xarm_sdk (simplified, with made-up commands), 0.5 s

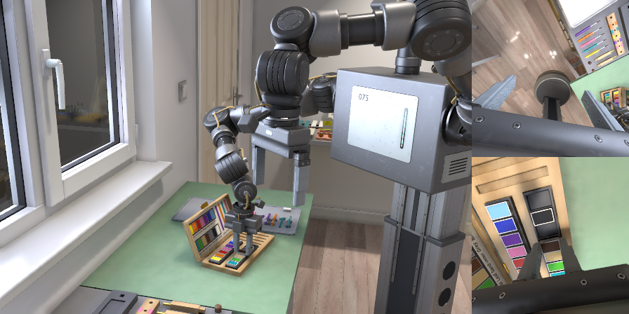R 350 -307 43, 0 0 -100, -52 85 0, 30. L 598 178 457, 0 0 -100, 0 -100 0, 110. Base. Camera 1089 809 756, -51 -81 -29, -85 53 2
right.set_servo_cartesian([350.1, -307.4, 42.7, 179.9, 0.2, -148.7])
right.set_gripper_position(233)
left.set_servo_cartesian([598.3, 177.6, 457.2, -180.0, 0.0, 0.0])
left.set_gripper_position(850)
base.move(0.0, 0.0, 0.0)

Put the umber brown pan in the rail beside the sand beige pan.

right.set_servo_cartesian([350.0, -307.3, 37.6, 179.9, 0.3, -148.8])
right.set_gripper_position(211)
left.set_servo_cartesian([598.3, 177.5, 457.3, -180.0, 0.0, 0.0])
base.move(0.0, -0.1, 0.0)
